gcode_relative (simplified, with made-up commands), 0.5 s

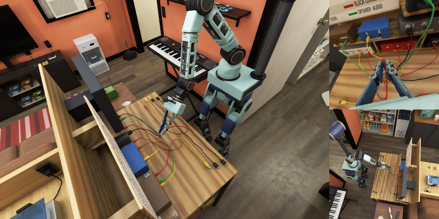R 590 39 173, 75 15 -65, 18 -98 -1, 10. Base. Camera 800 487 889, -32 -58 -74, -80 59 -11

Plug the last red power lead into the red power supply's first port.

G91 G1 X86.1 Y-8.6 Z-46.5 A-0.2 B0.1 C-9.6 S0.0
